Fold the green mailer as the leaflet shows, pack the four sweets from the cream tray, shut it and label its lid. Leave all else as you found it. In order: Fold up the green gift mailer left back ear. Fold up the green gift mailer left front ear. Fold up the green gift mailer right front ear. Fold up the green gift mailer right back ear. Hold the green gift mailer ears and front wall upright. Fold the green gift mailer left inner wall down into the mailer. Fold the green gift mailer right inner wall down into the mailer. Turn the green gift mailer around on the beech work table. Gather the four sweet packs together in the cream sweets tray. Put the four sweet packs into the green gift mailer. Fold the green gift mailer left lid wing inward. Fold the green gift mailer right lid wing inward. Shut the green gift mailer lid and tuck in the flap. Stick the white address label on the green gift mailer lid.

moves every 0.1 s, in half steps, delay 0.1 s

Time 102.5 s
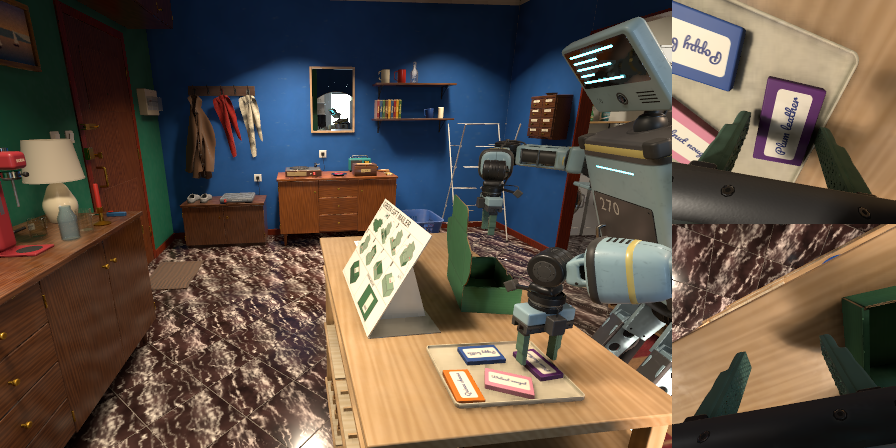C516 R636600564500600500489500401069e674536630 L608629422500600500598500521065e663554371

L500510500
L500510500498500501500
L500510500
L500500500500500500500
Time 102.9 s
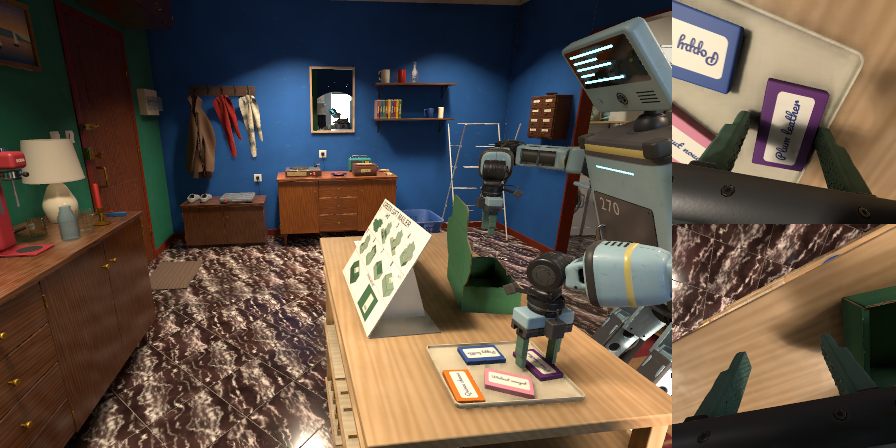C516 R636600564500600500489500401069e674536630 L608631422500600499598500521065e663555371

hold
hold
hold
hold
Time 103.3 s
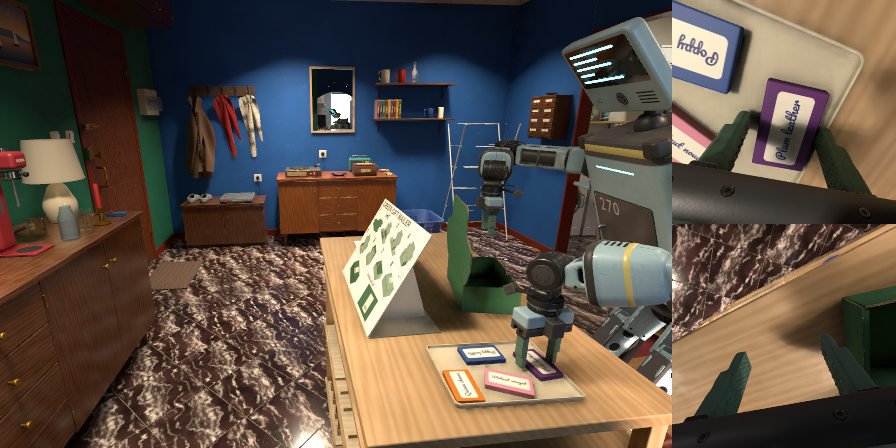C516 R636600564500600500489500401069e674536630 L608631422500600500598500521065e663555371

hold
L500500500500500500480
hold
hold
hold
